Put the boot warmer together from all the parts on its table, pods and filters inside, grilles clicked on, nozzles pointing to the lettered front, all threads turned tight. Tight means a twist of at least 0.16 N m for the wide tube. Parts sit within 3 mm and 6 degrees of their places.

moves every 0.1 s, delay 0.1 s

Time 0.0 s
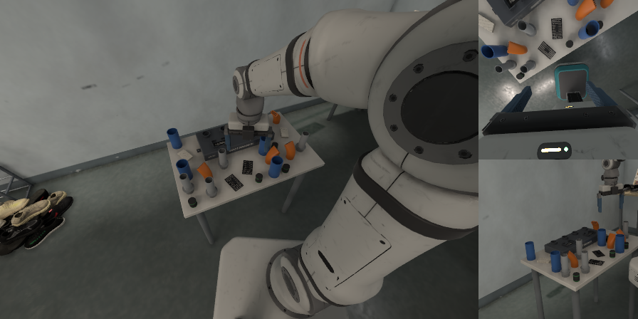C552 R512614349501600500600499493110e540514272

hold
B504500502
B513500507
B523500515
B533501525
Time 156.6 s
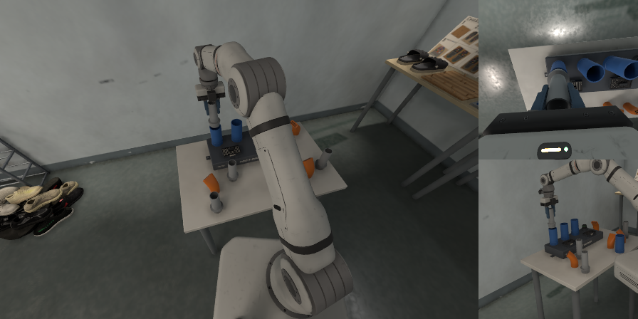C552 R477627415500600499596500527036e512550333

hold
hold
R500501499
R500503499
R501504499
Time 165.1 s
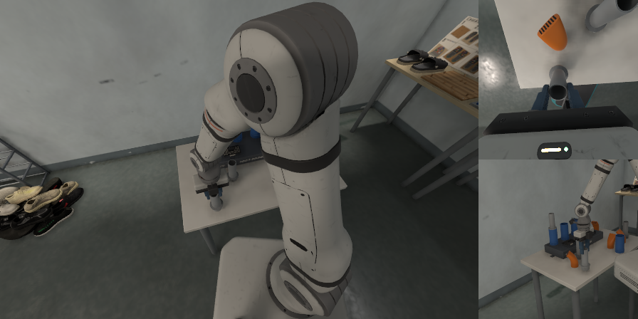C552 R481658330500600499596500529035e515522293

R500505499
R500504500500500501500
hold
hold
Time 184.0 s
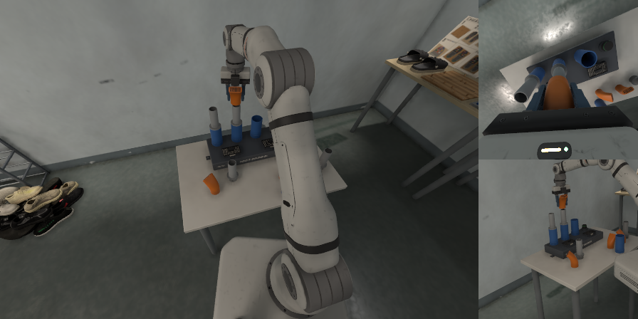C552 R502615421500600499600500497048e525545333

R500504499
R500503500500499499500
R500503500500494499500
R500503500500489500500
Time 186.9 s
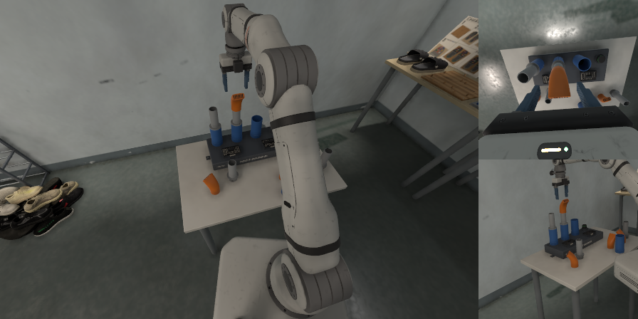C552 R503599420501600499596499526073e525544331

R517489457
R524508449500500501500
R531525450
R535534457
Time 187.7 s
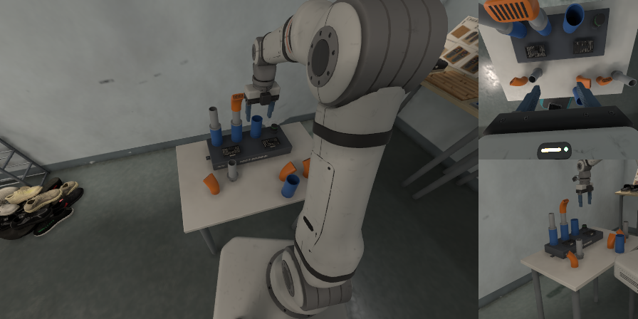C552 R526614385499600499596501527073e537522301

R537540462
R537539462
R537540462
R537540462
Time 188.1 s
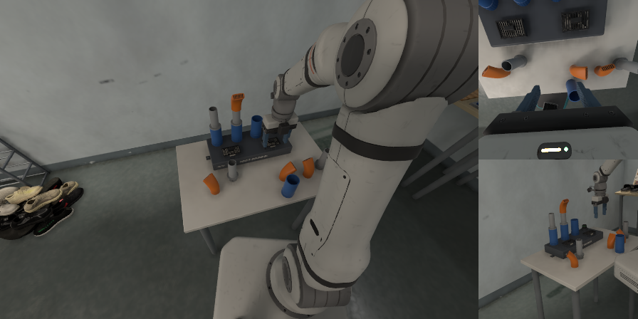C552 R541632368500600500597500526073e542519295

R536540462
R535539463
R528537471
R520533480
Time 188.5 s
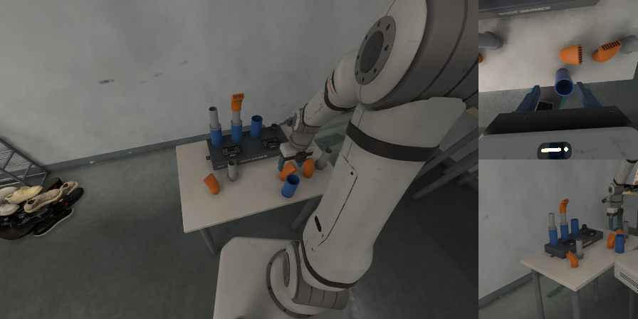C552 R556649352499600499597501526073e547519294

R510520490
hold
R500500499
hold
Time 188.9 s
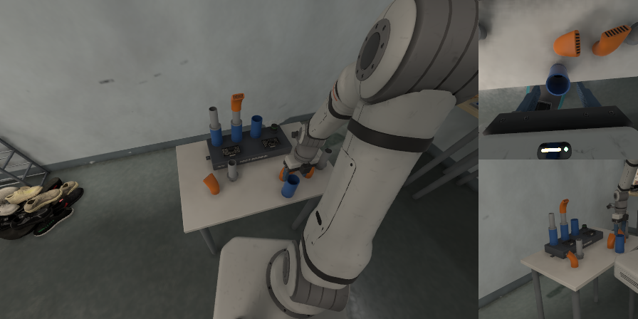C552 R560656349500600499597501526073e550521299

R500502500
R500514499
R500527498
R501534499
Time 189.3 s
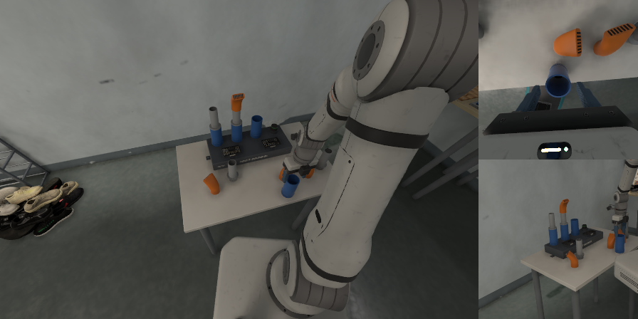C552 R560660348500600499597500526073e551521301

R501533500
R500525499
R500516499
R500507499500500499500
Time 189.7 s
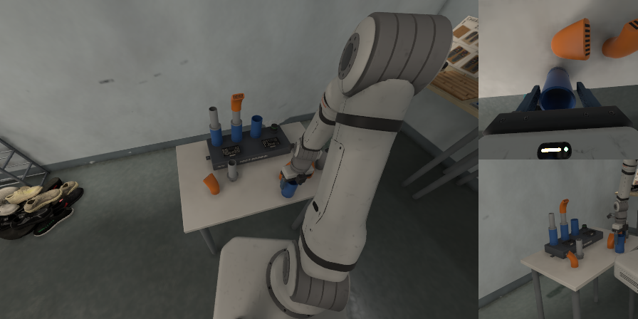C552 R560673348500600499597501526073e553528313

hold
hold
R500499500500500500472
hold
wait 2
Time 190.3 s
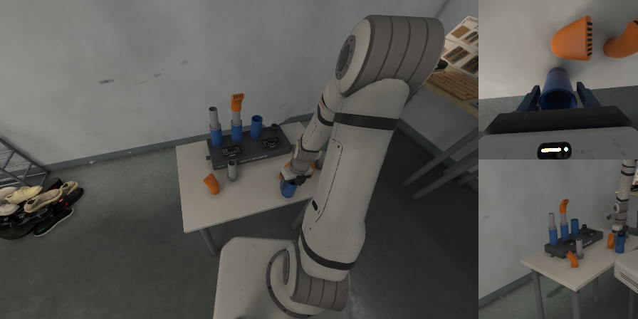C552 R560674348501600499597500526073e553529315

R500500500
hold
hold
hold
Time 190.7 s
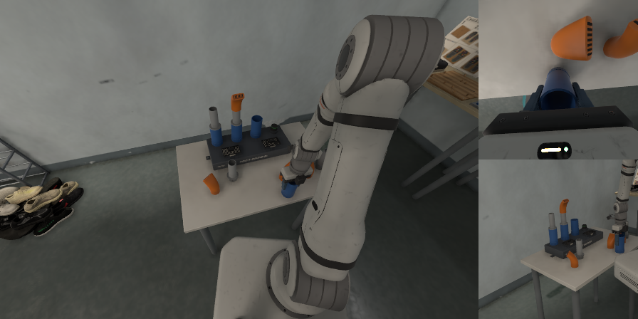C552 R560674348501600499597500526056e553529315

R500499500
R500493500
R500486500
R500478500
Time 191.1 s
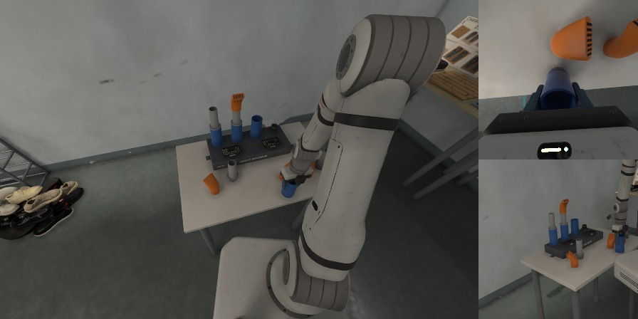C552 R560673348501600499597500526055e553529314

R500474500
R500475500
R500479500
R500488500
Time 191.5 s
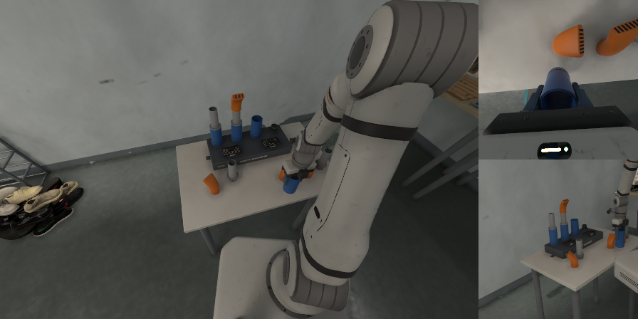C552 R560663348501600499597500526055e551523305

hold
hold
R500480503500489501500
R499461508500477501500
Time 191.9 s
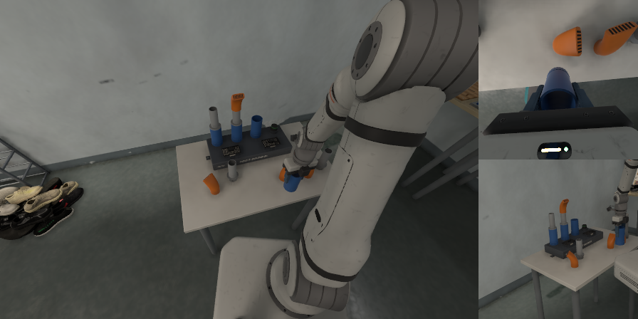C552 R560660348501600499597500526055e551522302

R497454521500466500500
R496461537500460500500
R495476553499456500500
R494490561500455500500
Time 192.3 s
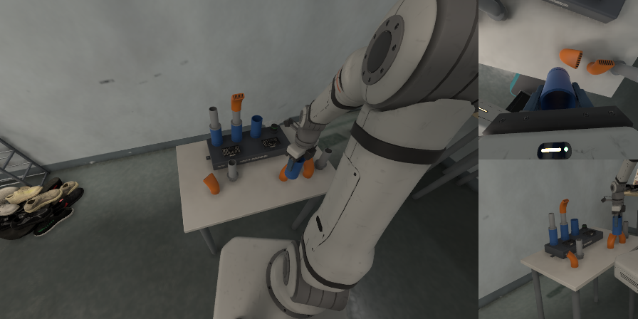C552 R559643357500600499575500566055e548519294

R494500565500455500500
R494503565501455500500
R494504564501455500500
R494503565501454500500
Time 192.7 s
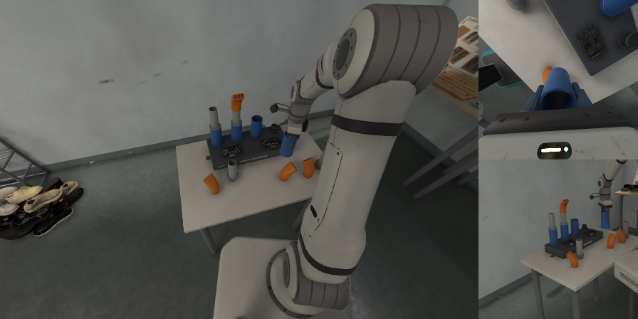C552 R557641383501600498518502598055e548526311

R495504565501454500500
R495504565501455501500
R494505565501455501500
R494506563501456500500
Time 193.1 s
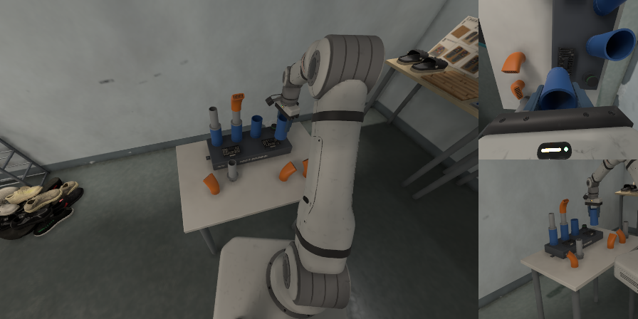C552 R555642411501600498453502588055e548540330

R495510553501461500500
R497513540501469500500
R499510522501482500500
R500504508
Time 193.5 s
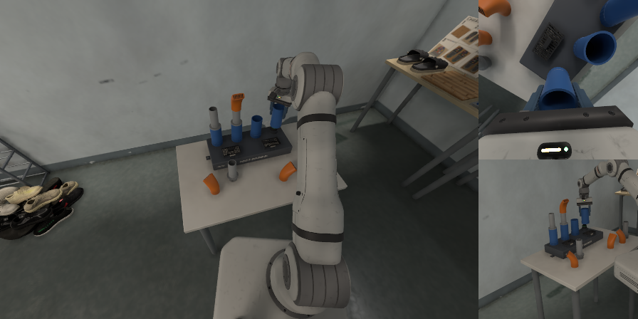C552 R553646433501600499413502548055e547559346

R500499501501499500500
hold
hold
R500502499
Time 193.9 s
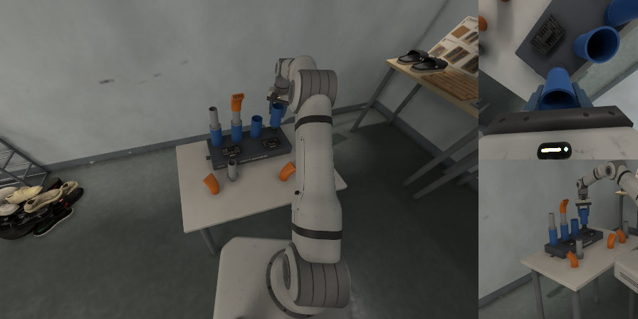C552 R553647436501600500410501543055e547561347

R500504499
R500505499
R500505499500500501500
R500504499
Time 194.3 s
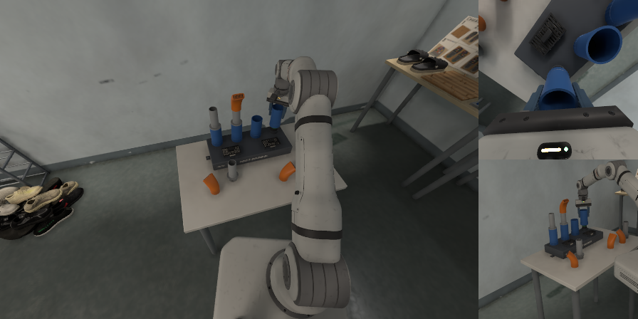C552 R553648435501600499410502543055e547562348

R500505500
R500505500
R500505500
R500504500
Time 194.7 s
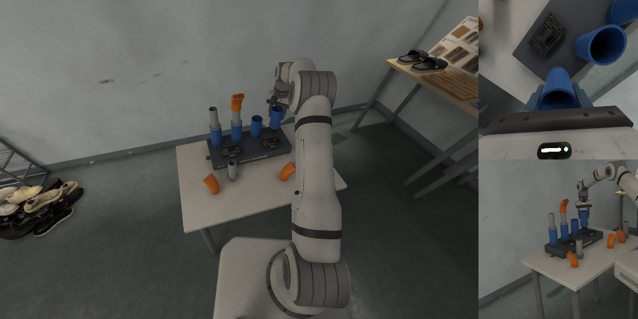C552 R553651435501600499410501543055e548562348

R500505499
R500505499
R500505500
R500505500
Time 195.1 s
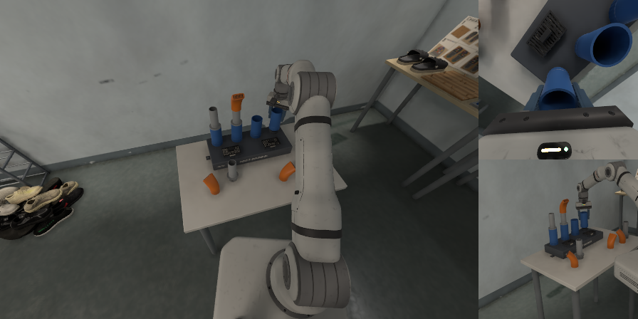C552 R553653435501600500410501543055e548563349

R500505500501502500500
R500504499501509500500
R500502499500517500500
R500502500500521500500
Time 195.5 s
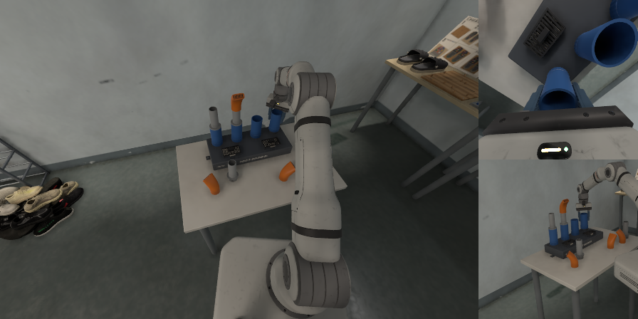C552 R553655435501600500412500548055e548564349

R500503500500521500500
R500503500500521500500
R501502500500521500500
R501503500500522500500
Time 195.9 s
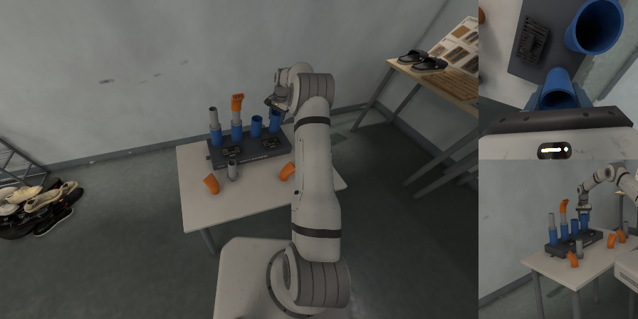C552 R553657435501600500432500573055e548564349

R500503500500523500500
R500502500500527500500
R500501500500533500500
R500501500500543500500
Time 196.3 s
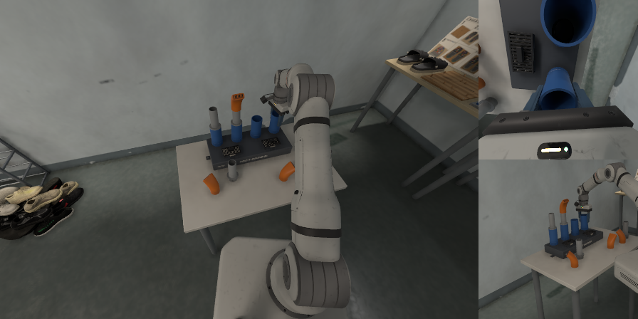C552 R553658435501600500461501592055e548565350

R500501500500551500500
R500501500500554500500
R500502500500555500500
R500502500500555500500
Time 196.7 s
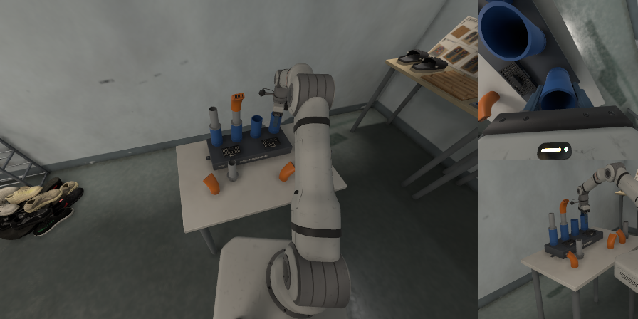C552 R553658435501600499530500595055e548565350

R500502500500555500500
R500502500500555500500
R500502500500555500500
R500502500500555500500
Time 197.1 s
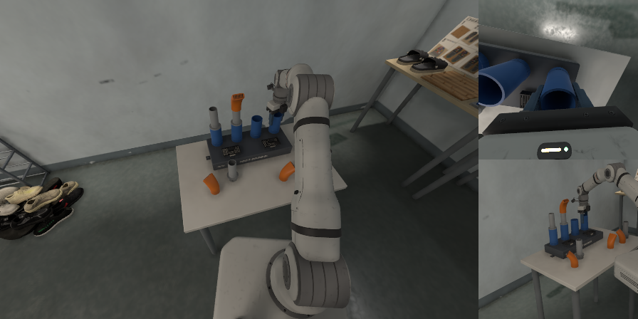C552 R553658435501600499590499543055e548565350

R500502500500555500500
R500502500500555500500
R500502500500555500500
R500502500500555500500
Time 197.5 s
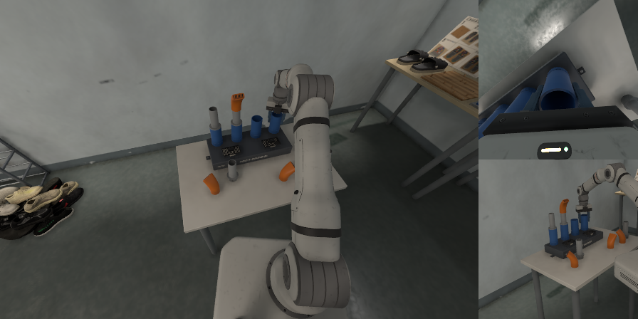C552 R553658435501600499593499464055e548565350

R500502500500555500500
R500502500500555500500
R500502500500555500500
R500502500500555500500
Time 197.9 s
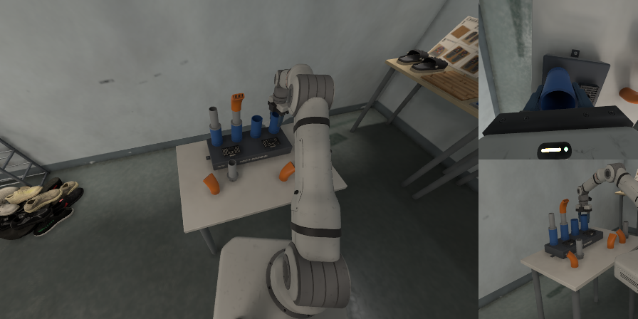C552 R553658435500600499538499408055e548565350

R500502500500556500500
R500502500500556500500
R500502500500555500500
R500502500500555500500
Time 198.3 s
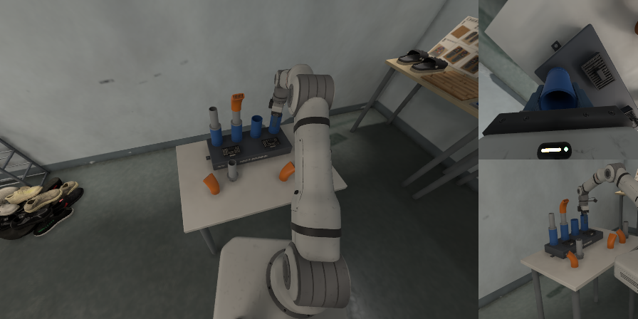C552 R553658435500600499459499409055e548565350

R500502500500554500500
R500502500500547500500
R500502500500537500500
R500502500500522500500
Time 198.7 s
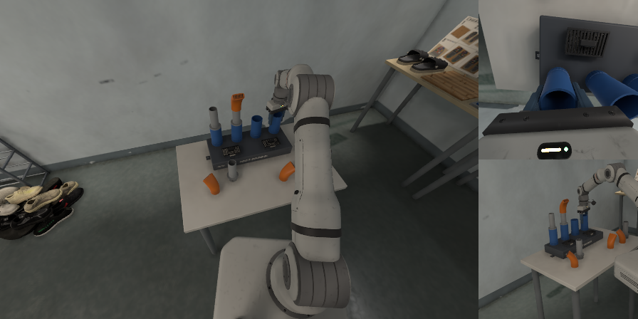C552 R553658435500600500407500463055e548565350

hold
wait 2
R500500500
hold
hold
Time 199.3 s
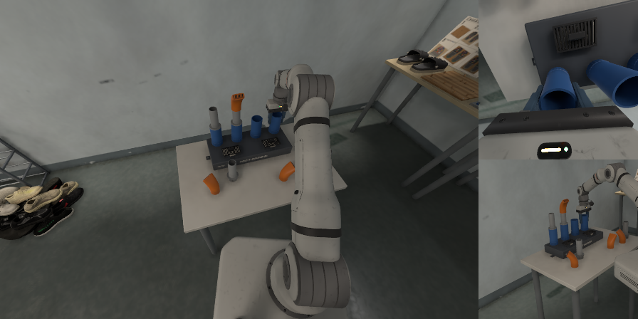C552 R553658435500600500402500482055e548565350

hold
R500500500500500500510
hold
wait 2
R500500500500494500500
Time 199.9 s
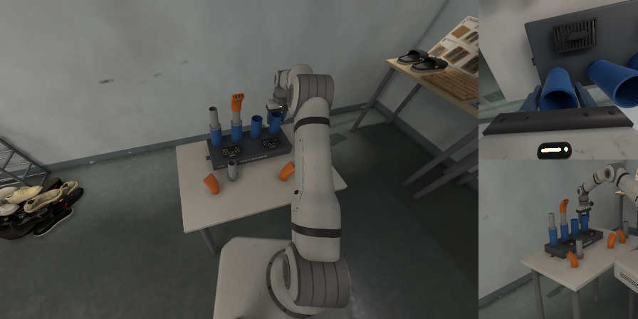C552 R553658435500600500402500482065e548565350

R500501500500481500500
R499501500500467500500
R499500499500455500500
R500500499500448500500
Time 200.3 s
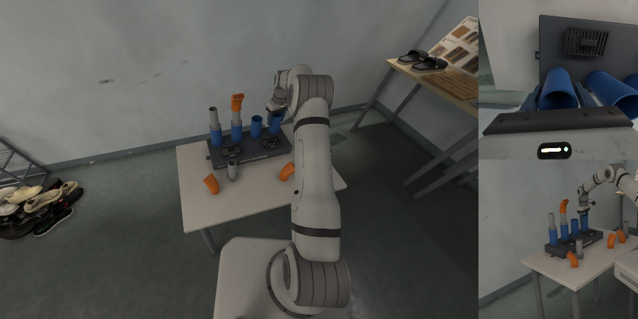C552 R553659435500600500414500449065e548565350

R500500499500445500500
R500500500500445500500
R500499500500445500500
R500499499500445500500
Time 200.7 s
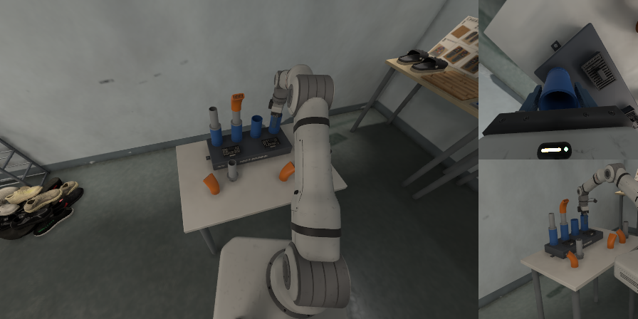C552 R553659435500600499477499403065e548566350

R501500499500445500500
R501500500500445500500
R501500500500446500500
R500500500500446500500
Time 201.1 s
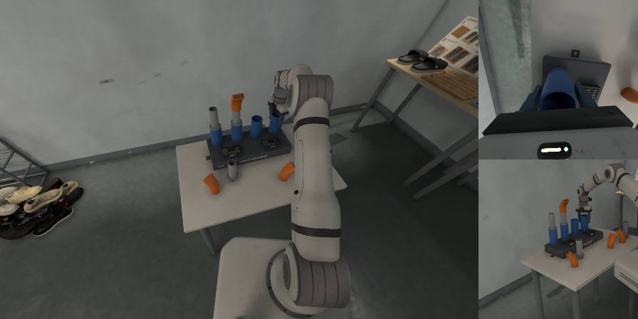C552 R553659435500600499555499416065e548566350

R500499499500445500500
R500499500500445500500
R500500500500445500500
R500500500500445500500
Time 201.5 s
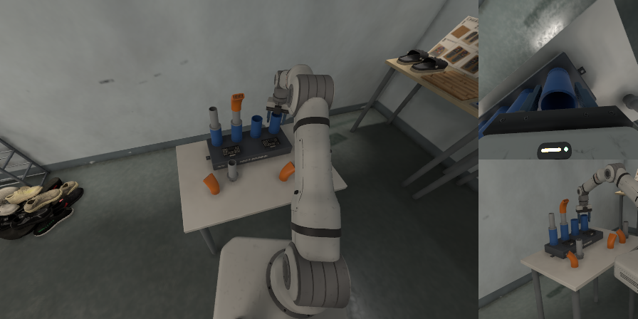C552 R553659435501600499598499482065e548565350

R501500500500445500500
R501499500500445500500
R500500500500445500500
R500500500500445499500
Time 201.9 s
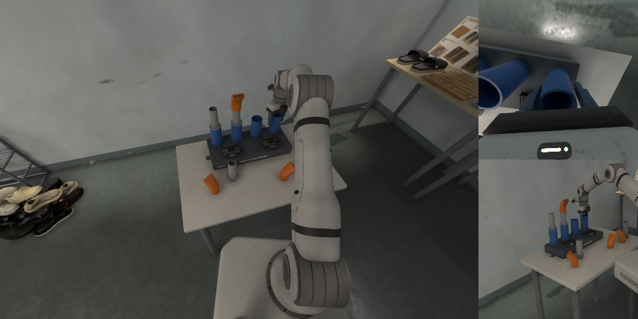C552 R553659435501600499581500559065e548566350

R500500500500446499500
R500499500500446500500
R500499500500445500500
R500500500500448500500
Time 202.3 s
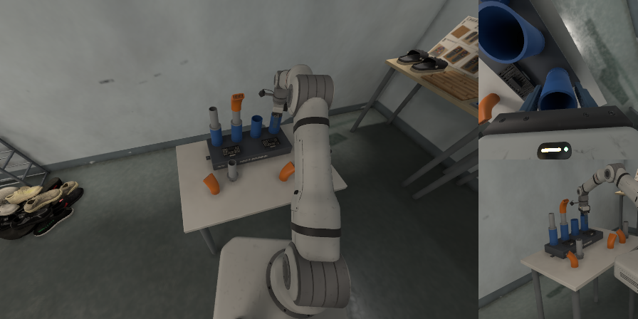C552 R553659435501600499513500599065e548566350

R499500500500455500500
R500500500500467500487
R500499500500483500500
hold
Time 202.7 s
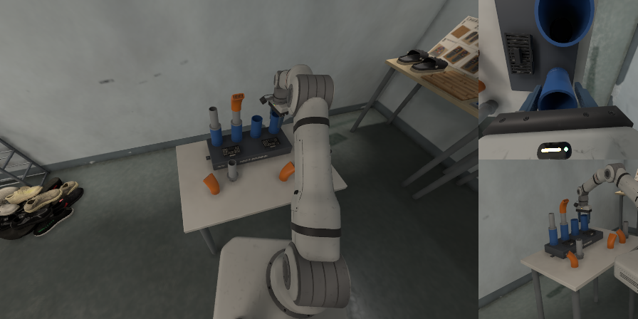C552 R553659435501600500456501590063e548565350

hold
R500500501500506500500
R500500501500519500500
R500500501500534500500
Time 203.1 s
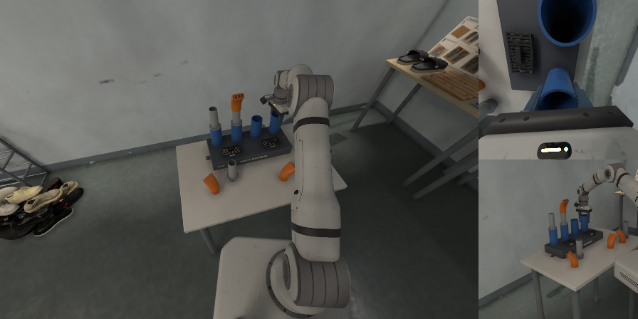C552 R553659435501600500461501592054e548565350

R500500500500546500500
R500500500500553500500
R500500500500555500500
R500500500500555500500
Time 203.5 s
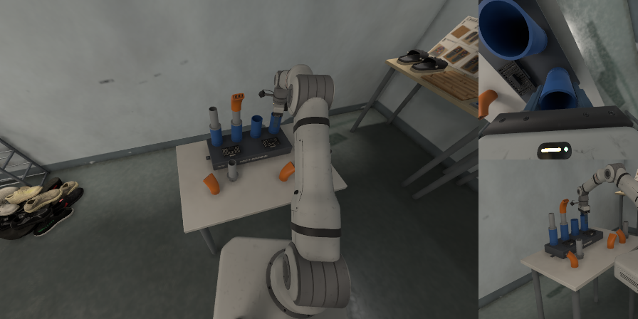C552 R553659435501600499527500596054e548565350

R500500500500555500500
R500501500500555500500
R500501500500555500500
R500501500500555500500
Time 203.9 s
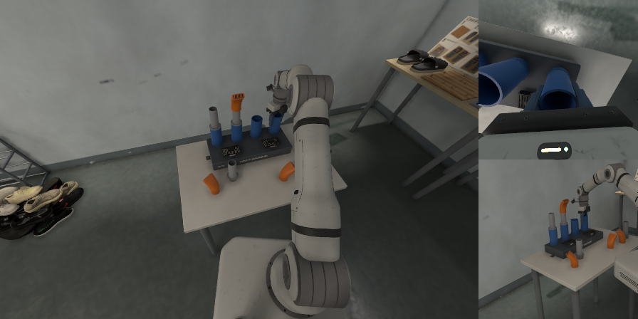C552 R553659435501600499589500547054e548566350

R500501500500555500500
R500501500500555500500
R500501500500555500500
R500501500500555500500
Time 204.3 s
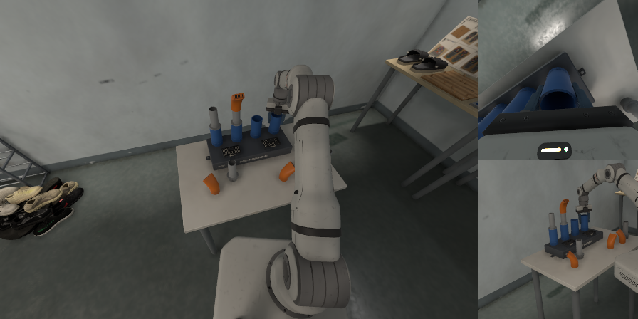C552 R553659435500600499595499468054e548566350

R500501500500555500500
R500501500500555500500
R500501500500555500500
R500501500500555500500
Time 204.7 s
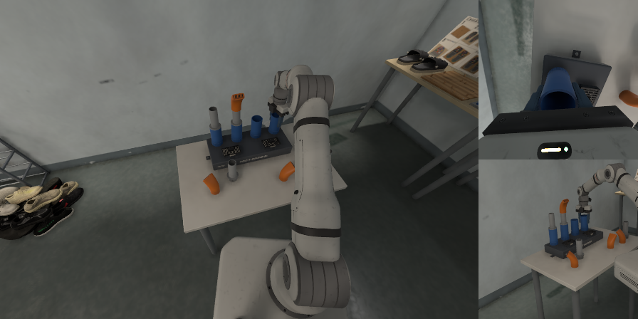C552 R553659435500600499542499409054e548566350

R500501500500555500500
R500501500500555500500
R500501500500555500500
R500501500500555500500
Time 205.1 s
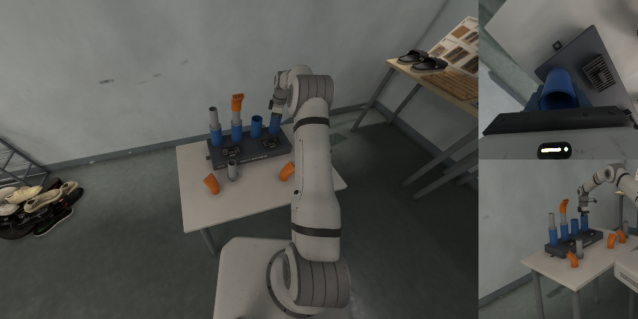C552 R553659435500600500462500407054e548566350

R500501500500555500500
R500501500500552500500
R500501500500545500500
R500501500500533500500
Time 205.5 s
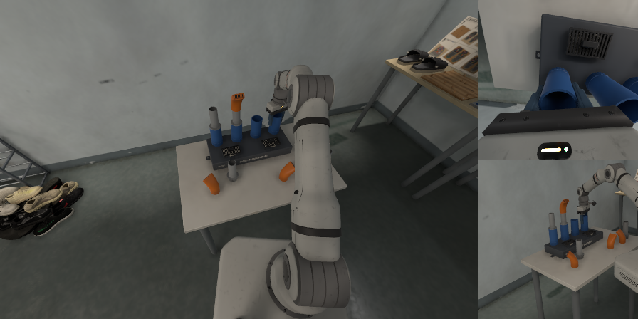C552 R553659435500600500408500460054e548566350

R500501500500517500500
hold
hold
R499501500500499500511
hold
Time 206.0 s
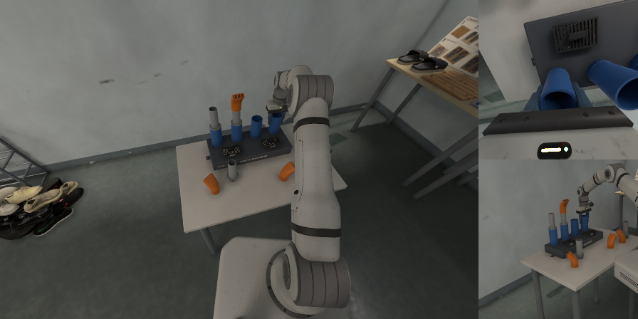C552 R553660435501600500402501482054e548566350

hold
R500500500
R500499500500499500500
R500499500500489500500
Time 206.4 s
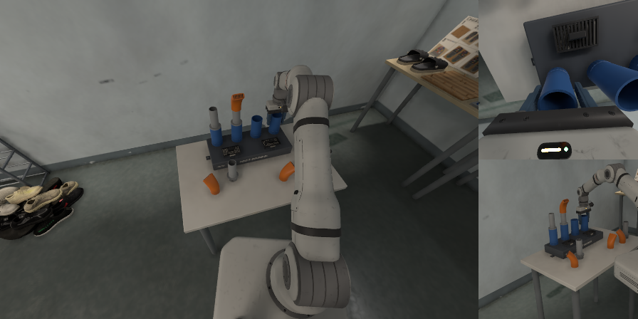C552 R553660435501600500402501481065e548566350

R500500500500475500500
R500499499500462500500
R500499499500453500500
R500499500500449500500
